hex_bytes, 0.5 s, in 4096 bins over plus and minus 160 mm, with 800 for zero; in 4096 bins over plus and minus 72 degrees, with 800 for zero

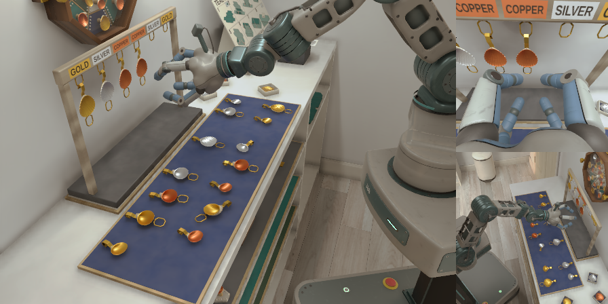R -157 427 940, -86 38 35, 51 64 57, 53, tips 0 -36 158, 36 0 157, 0 36 157, -36 0 157. Base. Camera 631, -1 57 82, 100 2 0

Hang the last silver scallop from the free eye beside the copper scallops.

5B5BA072F540532810ABE800800800800800800800800800800800800800800800
